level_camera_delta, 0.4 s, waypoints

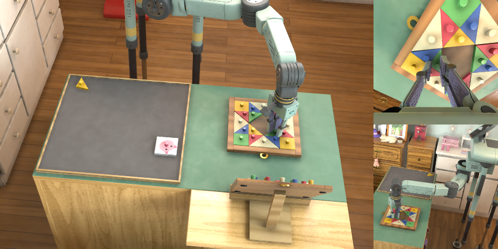R 328 1240 1086, 0 100 0, -56 0 83, 19. Base. Camera 2022, 2 75 66, 100 -3 0

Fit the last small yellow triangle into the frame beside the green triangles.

R487473504500499500506 B500500500
